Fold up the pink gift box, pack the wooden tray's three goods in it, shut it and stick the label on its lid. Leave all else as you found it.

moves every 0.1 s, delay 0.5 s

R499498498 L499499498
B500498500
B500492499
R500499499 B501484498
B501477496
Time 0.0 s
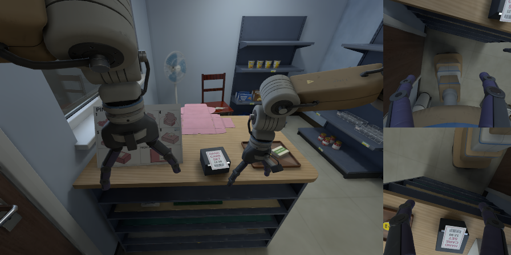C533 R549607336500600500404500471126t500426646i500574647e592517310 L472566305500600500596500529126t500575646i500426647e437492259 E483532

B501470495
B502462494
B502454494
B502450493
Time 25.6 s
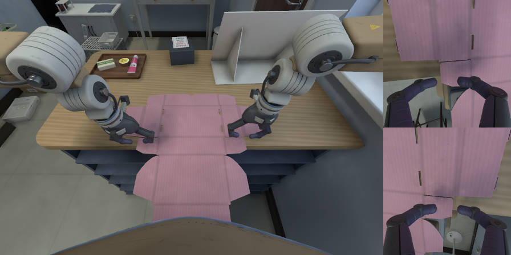C555 R542609316486599500599514500036t500473630i500526631e598522296 L456609311514599510599486498036t500526630i500474630e396528298 E500554

Ri500502504
R498501499 L501500499
R497501499i500503505 L502500499i500497504
R495501499 L504500499
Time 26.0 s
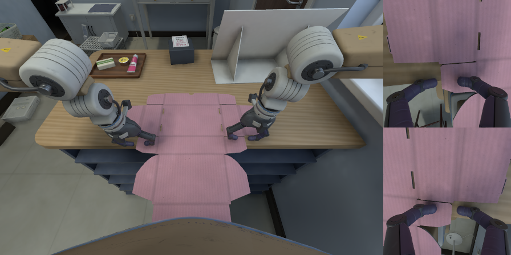C555 R542612316486599500599514500035t500473630i500525628e598524297 L456612312514598511599487498035t500526630i500475629e397526298 E500554

R493501499 L506501499
R490502499 L510501499i500498503
R489501498i500501504 L511500499
R492499498 L508498498i500499503
R496496498 L504495498i500500503
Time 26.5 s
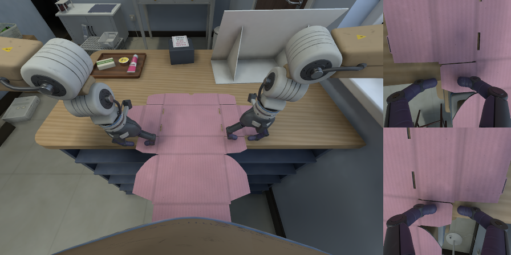C555 R542612316487599500599513499037t500473630i500526629e597524297 L456612312513599511599487498036t500526630i500474630e397526298 E500554

R497492498i500498502 L503491498i500502502
R497487498i500496501 L503486499i500504501e500486498
R495481498500500502500i500495499 L505481499500500498500i500505499e502478496
R491478498500500503500i500493498 L509478498500501497500i500507498e502481496
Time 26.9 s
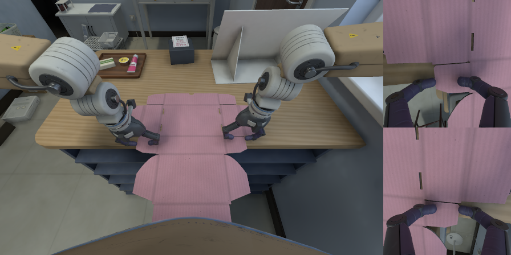C555 R538611316487599500599513500039t500473630i500529631e595524298 L459611312513599511599487498039t500527630i500471631e400526299 E500554

R487477499500500504500i500492497 L514477498500501496500i500509497e502489498
R483479499500500505500i500489496 L517479499500500495500i500511496e503493499
R480483499500500506500i500487495 L520483499500500495500i500514495
R481486499500500506500i500484494 L519487499500501494500i500516495
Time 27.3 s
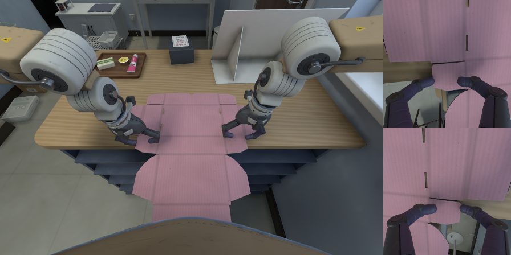C555 R537608316486599500599514499042t500473630i500531635e595522298 L460607311514598511599486498042t500527630i500468634e401523299 E500554

R489487499500500507500i500482495 L510488499500501493500i500517496
R503491499500500508500i500485497 L496492498500501492500i500513498
R520502498500500507500i500495500 L480502498500501493500i500503500
R530515498500500506500i500504502 L471514498500501494500i500495502
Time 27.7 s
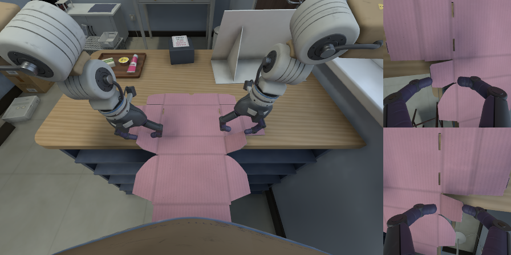C555 R533599316481598500598519499046t500473630i500536634e594517297 L465598311518598511598482498045t500527630i500465633e402516298 E500554

R528526499500500505500i500507503 L472526498500500495500i500493502
R522530499500500504500i500507502 L478531499500500496500i500493502
R511527499 L488528500i500496501
R501519499 L498519500
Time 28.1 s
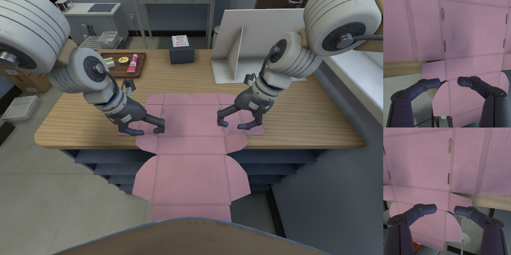C555 R531594316472596501596528499029t500473630i500519628e597517295 L466594311527596510596473497029t500527630i500482628e398515295 E500554

R499510499 L501509499
L501502498
hold
hold
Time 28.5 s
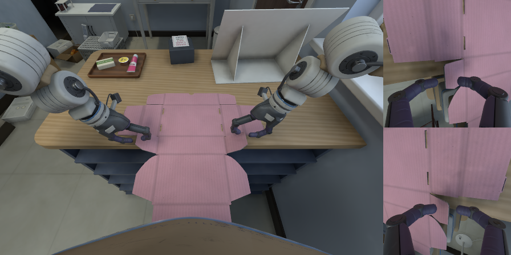C555 R542606316466594500594534499035t500473630i500525630e611526290 L456606311534594510594467496035t500526630i500475630e384526289 E500554

R495500499500499501500t500507500i500493501 L505500499t500494500i500507500
R491501499i500489500 L509500499i500511500
R491500499i500490500 L510500499
R492499499i500495500 L508498499t500498500i500505500
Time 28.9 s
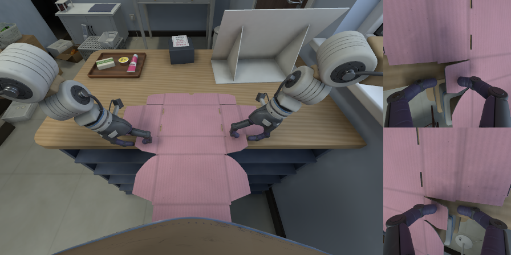C555 R541610316466594500594534499036t500473630i500526630e611529290 L456610311534594510594467496036t500527630i500474630e383529289 E500554

R493494499t500501500i500497500 L506493499t500499500i500503500
R494489499t500501500 L505489499t500498500i500501500
R493486499501500496500t500503500i500499500e486485506 L507486499500499503500t500497500
R491485499501500492500t500500499i500498499 L510485499500499507500t500496500
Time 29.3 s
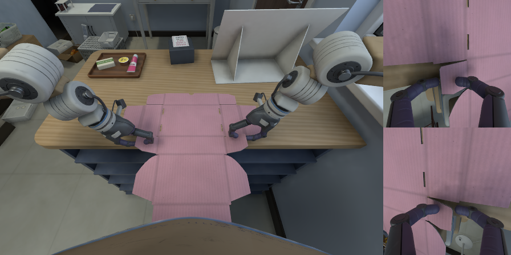C555 R539610316466594500594534500024t500479630i500519631e610529291 L459610311534594510594467496024t500522630i500481631e385530291 E500554

R489486498500500491500t500504498i500493497 L512486499500499509500t500498499i500505498
R486486499500500491500t500506496i500488494 L514486499500499509500t500496497i500510495
R485488499500500491500t500507497i500488494 L515488499500499509500t500494496i500513493
R484490498500500492500t500500502i500504502 L516490499500499508500t500499501i500497501e536482510
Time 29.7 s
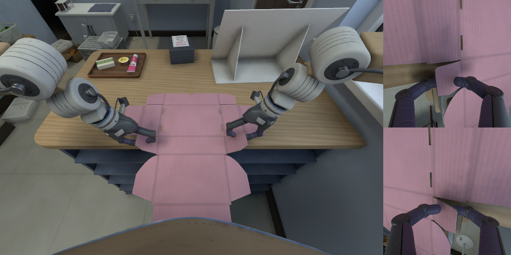C555 R536607316466594500594534500018t500481630i500515630e608528292 L461607311533594510594467497019t500520630i500485630e387528292 E500554

R481491498500500495500i500510505 L519492499500500505500i500493504e534481506
R478493499500500497500i500512506 L522494499500500503500i500489505e531485504
R478497499i500508503 L523497499i500493503e526494504
R478500499 L522499499e521502505
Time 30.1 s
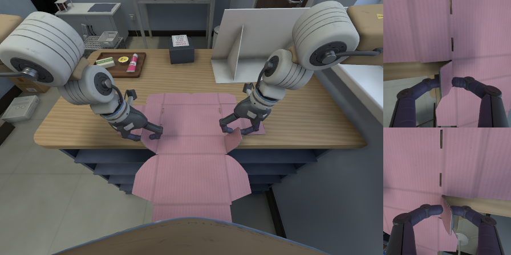C555 R532601316479598500598521500006t500486627i500509628e597520296 L466601311521597510598479498010t500515628i500489628e399520297 E500554

R479504498 L521504499e520506505
R480507498500500501500i500499499 L519508499501500499500i500502499
R484509499500500505500i500497499 L515509499501500495500i500503499
R488510499501500509500i500496498 L512509498500501491500i500504499
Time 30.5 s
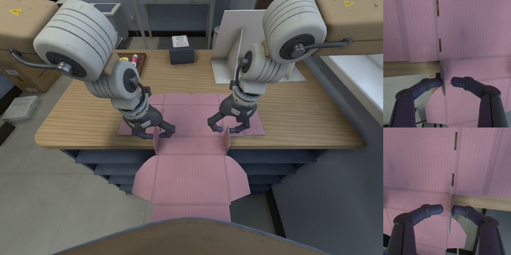C555 R523599316486599500599514500016t500485630i500517632e584516300 L474600311514599510599486498016t500515630i500483631e413514300 E500554

R494512499501500511500i500495498 L506512499500501489500i500504499
R498514499500500510500 L502515499500501490500i500504499
R499514499500500507500i500497499 L501514499500501493500i500503499
R499510499500500504500i500498500 L501509499501501496500
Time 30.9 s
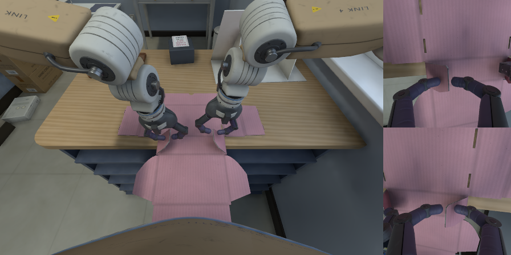C555 R515602316485599500599515500019t500484630i500520632e575517301 L483602311515598511599485498019t500515630i500480632e422515302 E500554

L501504498
R499502498 L501502498
Ri500500502 Li500499502
Li500498503
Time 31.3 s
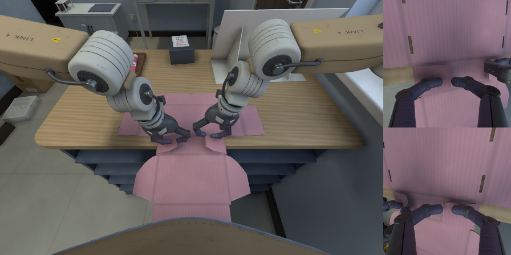C555 R512608316471596500596529500014t500484630i500515630e581525302 L486608311529595510596472497014t500515630i500485631e416523303 E500554

Ri500501503
R499499499 L500499498i500497504
R503486499500500499500i500502504 L496486498499500502500
R508471499500500497500 L492471498500499504500i500496504
R513461498500500494500 L488460498500499506500
R516460500501500492500 L485460501500499508500i500499500
R518474514503500492500i500500499 L484474516502499507500i500501498
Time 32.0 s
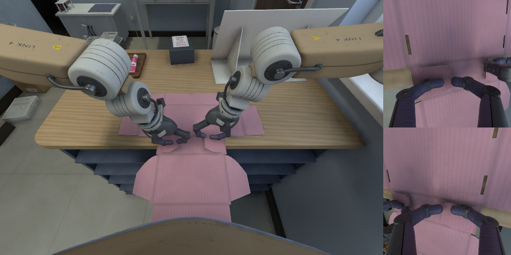C555 R512609316469595500595531500012t500485630i500514629e583527302 L486609311531595511595470496012t500515630i500487628e414525303 E500554

R520491530505501494500i500499498 L484491532504499505500
R520501538507501495500 L483500540505500504500
R519505538507500497500i500500499 L483502540506500503500
R519508537507500498500 L481505538507499503500
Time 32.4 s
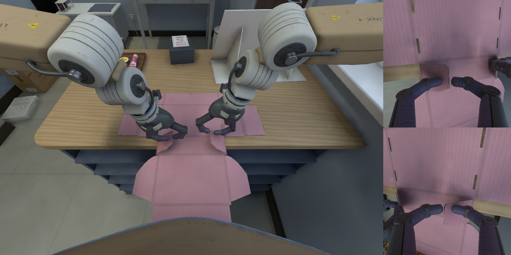C555 R515599316473596500596527500014t500485630i500515632e584520300 L483599311526596510597474497015t500515630i500484633e414517301 E500554

R519510537507500499500 L481508537508499502500e496505501
R518512538507500499500 L480512536508500501500
R517512537507500499500 L480513536507500501500
R516512537507500499500 L480513535507500501500
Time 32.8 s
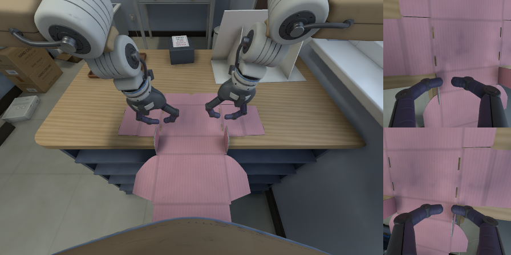C555 R524594327483598507598517501014t500485630i500515631e583514299 L476593323518597515598482497014t500515630i500485631e413512300 E500554

R517512537507501500500 L480514536507500500500
R518512537506501500500 L480514536508499500500
R517512535506500499500 L481512533507499500500
R510506521 L488506519505500501500
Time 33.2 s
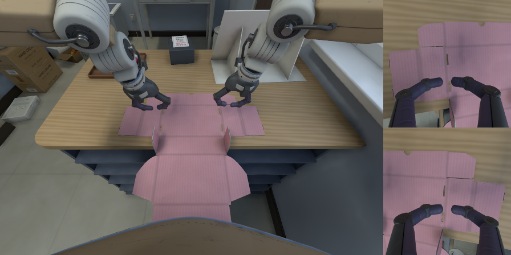C555 R532599344485598516599515502014t500485630i500515631e583517300 L467598340515596525599486496014t500515630i500485631e411515300 E500554

R502501506502500500500 L496501505
R500498498 L500499498501500500500
hold
R500500498t500494500i500506500 L501499499t500506500i500494500
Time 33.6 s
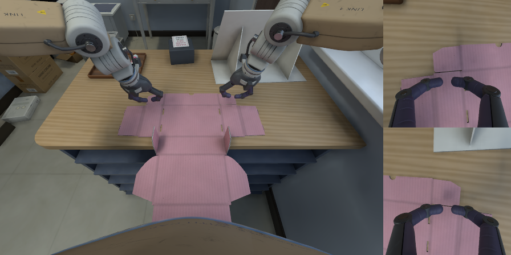C555 R539604361485596524599514503014t500485630i500515631e581522301 L459604356514593534599487495014t500515630i500485631e409520301 E500554

R500505499t500489500i500511500 L501504500t500511500i500489500
R501509499 L502509501
R501511499501501500500 L502511501t500506501
R501511499 L501510501500501500500t500502500
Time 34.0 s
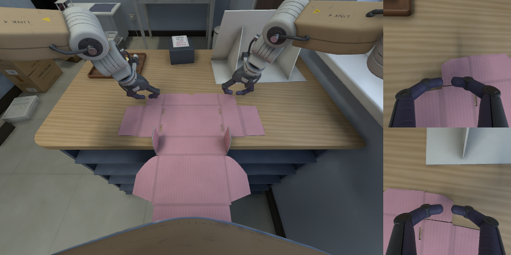C555 R542606366486595527599514504014t500485630i500515631e580524302 L456606361514592537599488495014t500515630i500485631e408522301 E500554

R501507499 L501507500
R499503499 L502504499
R496502498 L504502498
R494502498 L506501499
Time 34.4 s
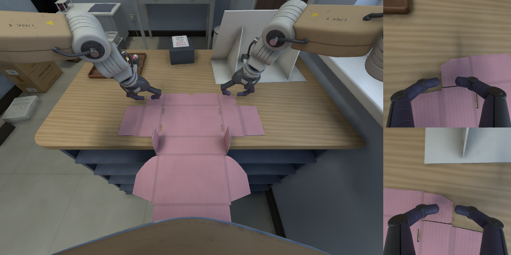C555 R542608367486595527599514504031t500476630i500523631e580525302 L456608362514592537599487495031t500524630i500477631e409524301 E500554

R491502498 L509501499
R489501498i500500502 L511500499i500500502
R492498498 L508497498
R495495498 L505494498
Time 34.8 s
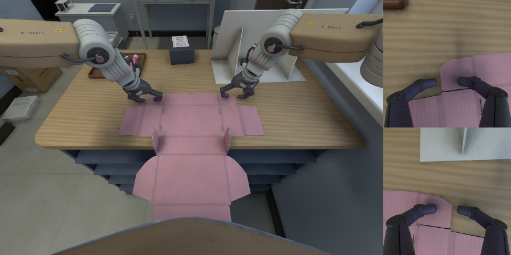C555 R542612367487595528599513503035t500473630i500525630e579527303 L457612363514592537599488494036t500526630i500474630e410526302 E500554

R496491498i500498502 L503490499
R496486498 L503486499i500504500
R494481497500499502500 L506481497500500498500i500506499
R491478497500499503500i500494498 L509478497500501497500
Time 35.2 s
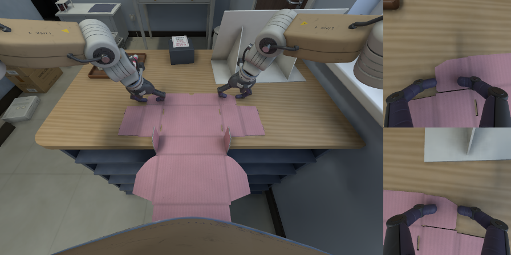C555 R540612367487595528599513503037t500473630i500527629e577528303 L459612363513592537599488494037t500526630i500473629e413526303 E500554

R487477498500499504500i500492497 L514477498500502497500i500508497
R483479498500499504500i500490496 L517479498500502496500i500509497
R480483498500498505500i500488496 L521482498500502495500i500511496
R479486497499498506500i500486496 L520486498500502494500i500513496
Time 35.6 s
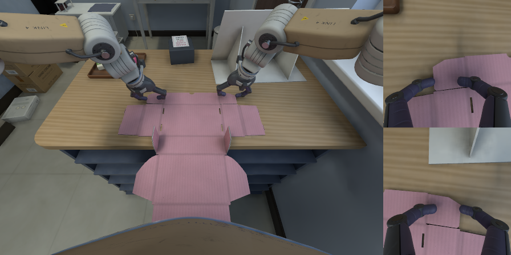C555 R538609367487595528599513503041t500473630i500531633e576525303 L460609363514592537599488494040t500526630i500470632e413524302 E500554

R488487497499498507500i500486497 L510487498500503494500i500511497
R501489497500498507500 L496489498500503493500i500507499
R519498498501498506500i500500501 L481498498500502494500i500501500
R530513497500498506500i500505502 L471512497500502495500i500495502
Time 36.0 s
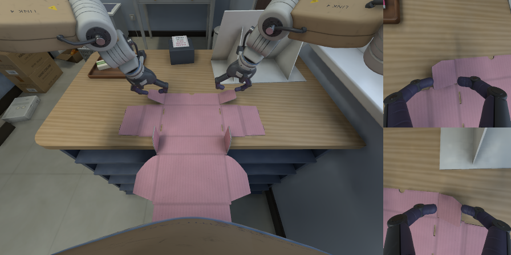C555 R535600367483594528598517503043t500473630i500533633e576521302 L464600363518591537598484493043t500526630i500467632e413520302 E500554

R530526498500499505500i500506502 L471525498500502495500i500494502
R523530499500499504500i500505501 L477530499500501496500i500495502
R512528498500499503500 L487528499500501497500
R501520498 L498520498
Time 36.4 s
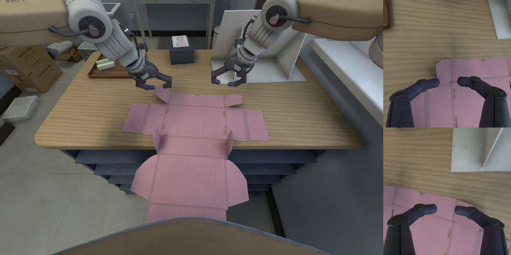C555 R531595367474593527597525506030t500473630i500520629e578519301 L468595362526589536596476489030t500526630i500480628e411519301 E500554

R498510498 L502511498i500499500
hold
R500499498
hold
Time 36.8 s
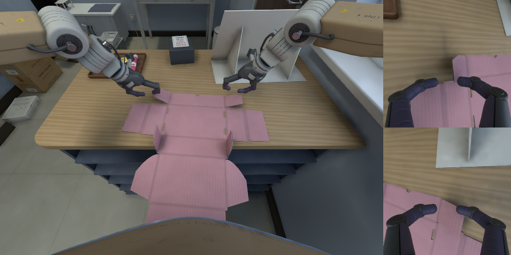C555 R542606367466590526594533508035t500474630i500525631e591528300 L457606362534587535594469487035t500526630i500475630e398528298 E500554

hold
hold
R506500488500505500500t500507500i500489501 L514499502500504500500t500489500i500511500
R510501480500508500500i500489500 L527500504500508500500t500495499i500507498
